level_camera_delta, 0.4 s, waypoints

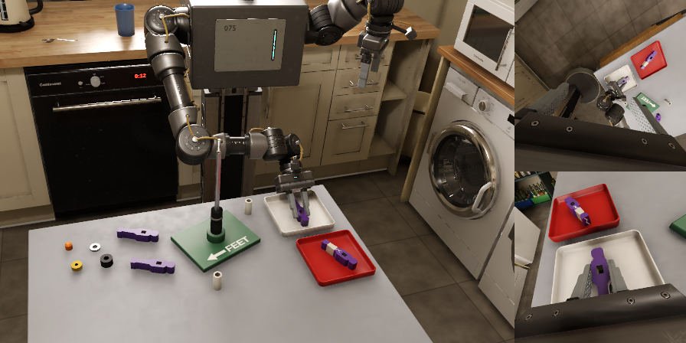R 205 1027 1222, 24 64 -73, -95 0 -32, 28. L 352 622 1345, 0 100 0, -44 0 -90, 110. Camera 1050, 4 58 81, 100 -7 0

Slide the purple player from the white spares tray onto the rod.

R500496499500500500472 L500500500
